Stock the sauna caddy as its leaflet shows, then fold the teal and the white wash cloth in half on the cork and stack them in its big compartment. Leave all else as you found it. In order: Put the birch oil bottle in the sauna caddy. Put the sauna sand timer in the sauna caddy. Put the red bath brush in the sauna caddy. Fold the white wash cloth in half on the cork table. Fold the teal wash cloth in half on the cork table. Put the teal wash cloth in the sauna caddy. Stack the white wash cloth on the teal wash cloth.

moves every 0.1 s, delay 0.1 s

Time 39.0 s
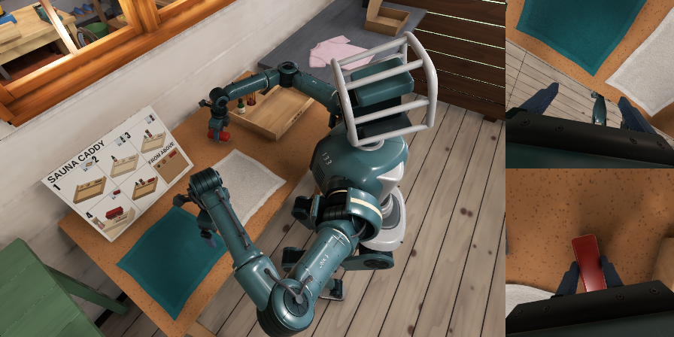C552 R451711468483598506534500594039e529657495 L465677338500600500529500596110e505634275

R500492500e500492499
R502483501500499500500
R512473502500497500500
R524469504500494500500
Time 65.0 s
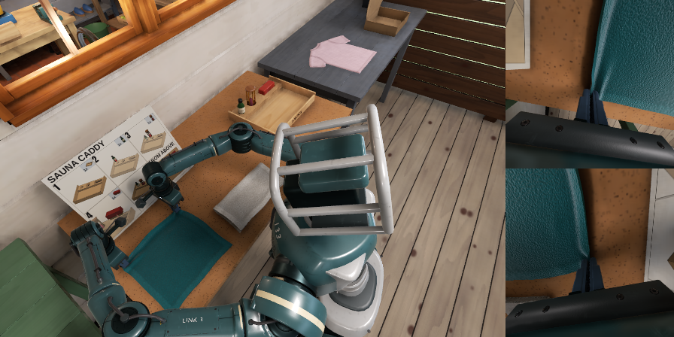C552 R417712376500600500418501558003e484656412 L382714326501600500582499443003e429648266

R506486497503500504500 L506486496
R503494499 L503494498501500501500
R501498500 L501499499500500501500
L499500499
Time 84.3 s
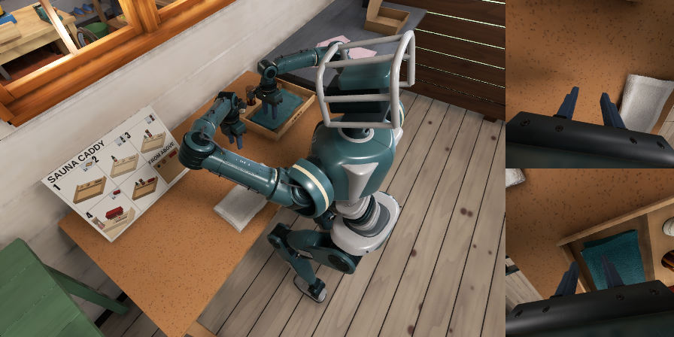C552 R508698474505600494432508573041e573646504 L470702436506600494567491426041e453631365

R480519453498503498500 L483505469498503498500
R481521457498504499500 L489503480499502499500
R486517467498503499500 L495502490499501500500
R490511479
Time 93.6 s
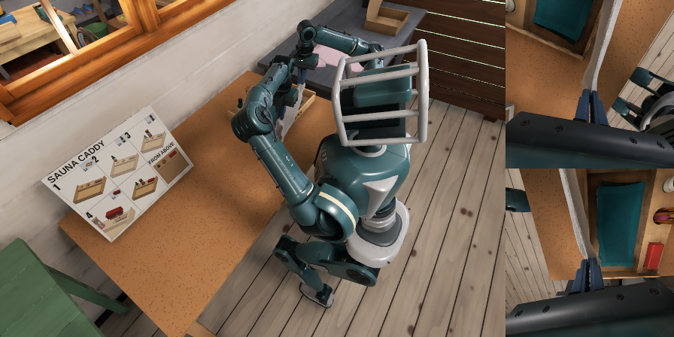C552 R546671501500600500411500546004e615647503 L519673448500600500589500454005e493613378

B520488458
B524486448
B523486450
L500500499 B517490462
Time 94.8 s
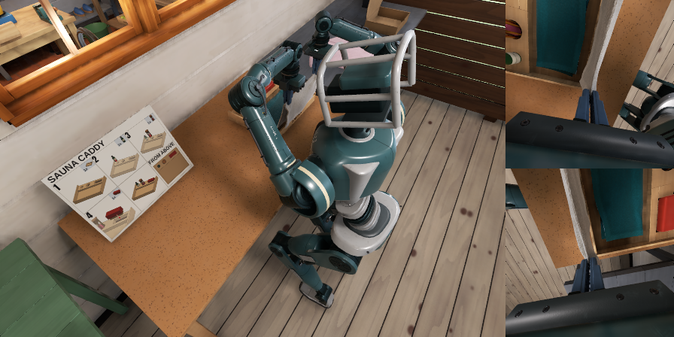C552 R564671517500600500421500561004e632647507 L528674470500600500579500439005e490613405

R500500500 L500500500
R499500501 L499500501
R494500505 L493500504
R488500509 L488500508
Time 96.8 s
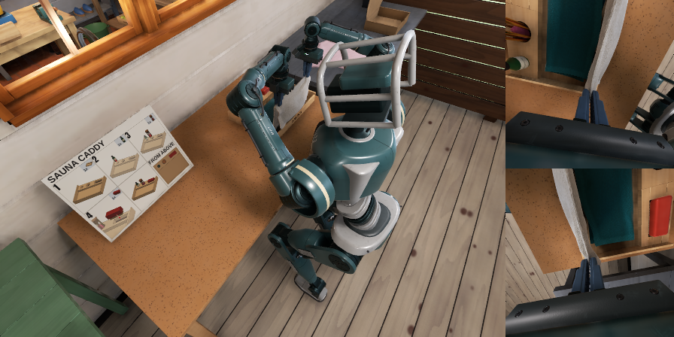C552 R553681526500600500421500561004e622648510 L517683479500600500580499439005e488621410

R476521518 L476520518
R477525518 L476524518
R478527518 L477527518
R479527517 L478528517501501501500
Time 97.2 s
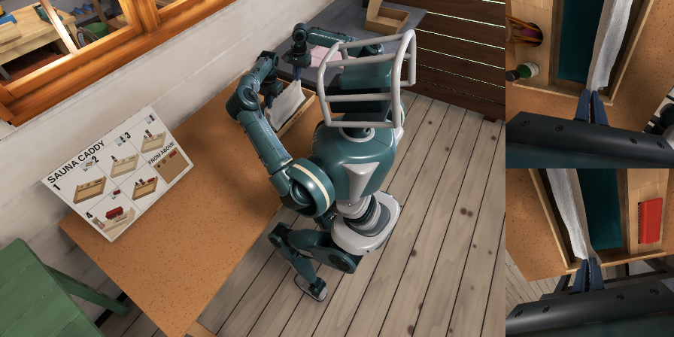C552 R543691533500600500421500561004e612651512 L507693487501600499580499440005e486630415

R480527516e480506502 L479527516e502520511
R481527515501500501500e482506501 L480526515e504518510
R484524513502500502500 L483524513502500502500
R487521510503501503500 L487521511503500503500
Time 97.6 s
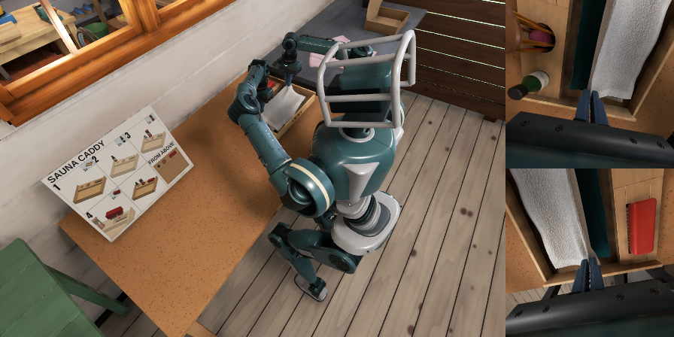C552 R534702540499600500421499561004e604654513 L498704493500600500579500439005e487639419

R490517507502501503500 L490517508502500503500
R493512506502500502518 L492512506501500502517
R497507503 L496507503
L499503501501501501500
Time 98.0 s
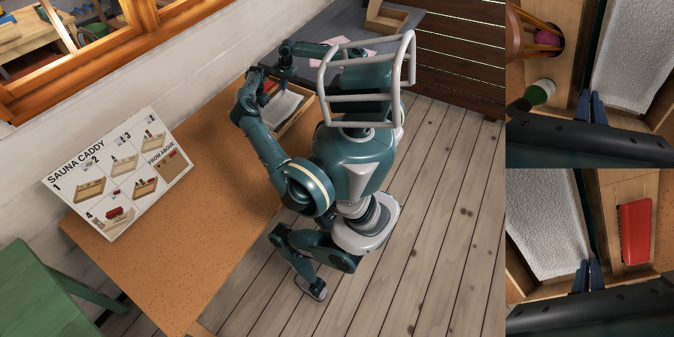C552 R531709543496600503421495561014e602657513 L494711496496600502579504439014e487642421

R500500500
hold
hold
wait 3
R501493499 L501492499
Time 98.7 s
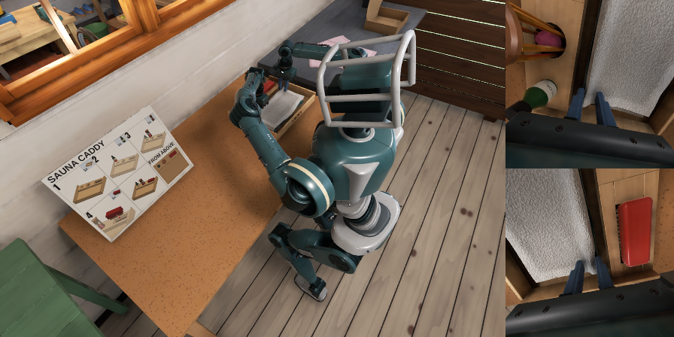C552 R531709543496600503421495561022e603657513 L494712496496600503579505439022e487642421

R502484498 L503483498
R506470495 L506471495
R511461492 L511463491e502475491
R518457491 L515458485e501469487
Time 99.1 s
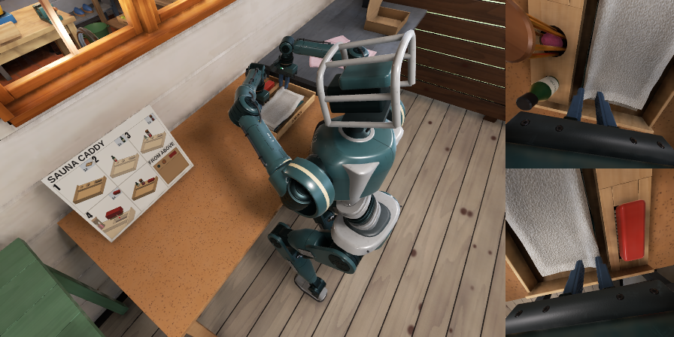C552 R532700542496600503421495561022e605653513 L496702495496600503579505439022e487635418

R525458491500500500540 L517458478499499500540e498469482
R533462493499500500540 L518462470499499500540e494469477
R539467496499500500540 L517468465500500500540e491470472
R541470498500500500537 L516471463500500499539e491472471
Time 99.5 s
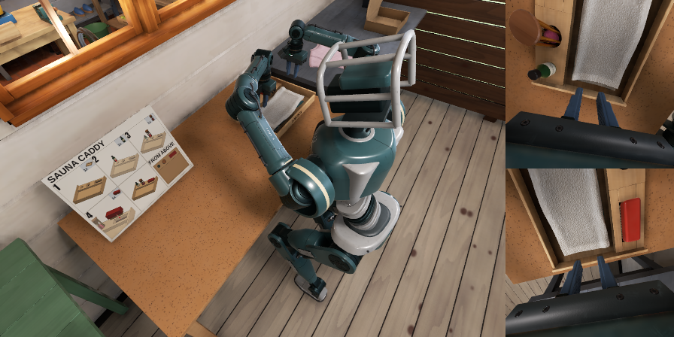C552 R544683538496600503421495561038e617648511 L503685484495600503579506439035e485622408

R538473498 L515474464e493476473
R529480498 L512481472
R518488499 L508488483499500500500
R508495500 L503495493
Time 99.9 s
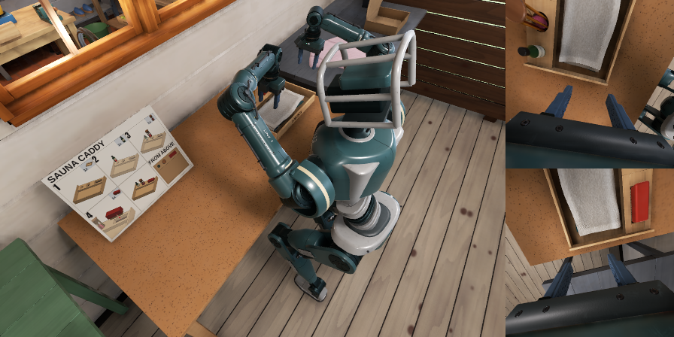C552 R559673537495600504421494561070e626647509 L509675471496600504579506439070e483614399

hold
R500500500 L500500500
L500500500
hold
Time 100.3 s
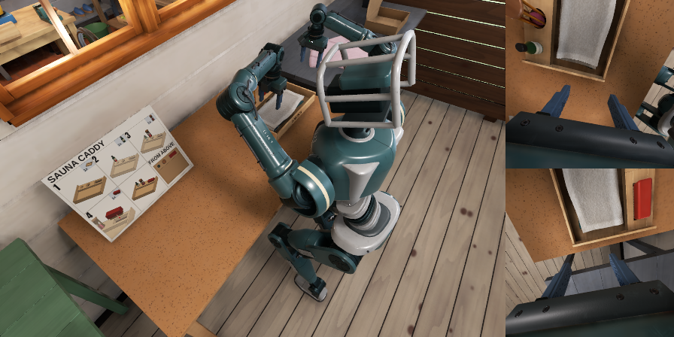C552 R560672537496600503421495561070e626647509 L510674470496600503579505439070e482614399

hold
hold
hold
hold
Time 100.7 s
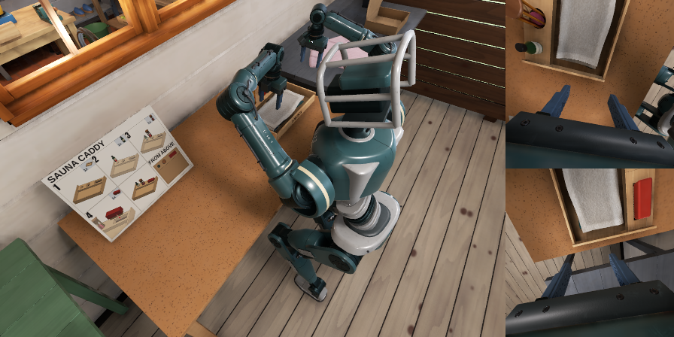C552 R560672537496600503421495561070e626647509 L510674470496600503579505439070e482614399

hold
hold
hold
hold
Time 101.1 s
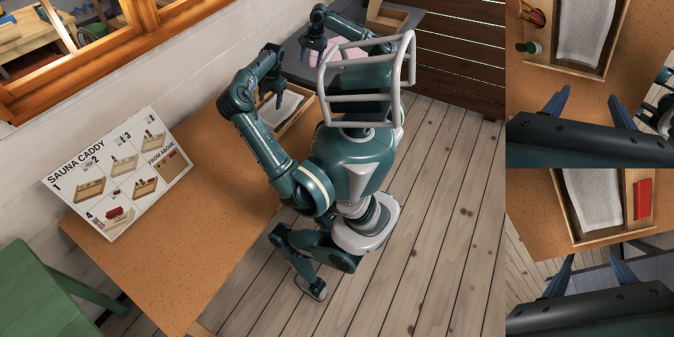C552 R560672537496600503421495561070e626647509 L510674470496600503579505439070e482614399

done
